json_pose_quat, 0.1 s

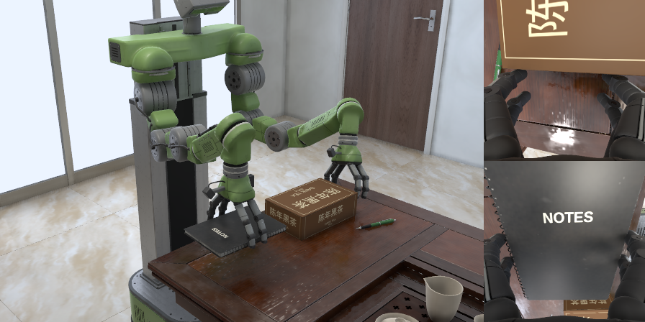R 627 -352 110, 0 0 -100, -100 8 0, 126, tips 18 -83 141, 18 83 141, -18 83 141, -18 -84 140. L 598 140 42, 23 -30 -93, -97 4 -25, 101, tips 18 58 146, 18 -58 147, -18 -58 147, -18 58 147. Camera 1508 -1163 769, -68 64 -37, 69 73 0
{"right": {"position": [0.627, -0.352, 0.110], "rotation": [0.000, -0.678, 0.735, -0.003], "gripper": 0.126, "thumb": [0.018, -0.083, 0.141], "index": [0.018, 0.083, 0.141], "middle": [-0.018, 0.083, 0.141], "ring": [-0.018, -0.084, 0.140]}, "left": {"position": [0.598, 0.140, 0.042], "rotation": [0.017, 0.667, -0.720, 0.191], "gripper": 0.101, "thumb": [0.018, 0.058, 0.146], "index": [0.018, -0.058, 0.147], "middle": [-0.018, -0.058, 0.147], "ring": [-0.018, 0.058, 0.147]}}

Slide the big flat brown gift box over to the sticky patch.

{"right": {"position": [0.627, -0.352, 0.111], "thumb": [0.018, -0.057, 0.149], "index": [0.018, 0.045, 0.150], "middle": [-0.018, 0.045, 0.150], "ring": [-0.018, -0.043, 0.151]}, "left": {"position": [0.600, 0.124, 0.043], "rotation": [0.017, 0.667, -0.719, 0.195], "gripper": 0.100, "index": [0.018, -0.058, 0.146], "middle": [-0.018, -0.058, 0.146], "ring": [-0.018, 0.058, 0.146]}}
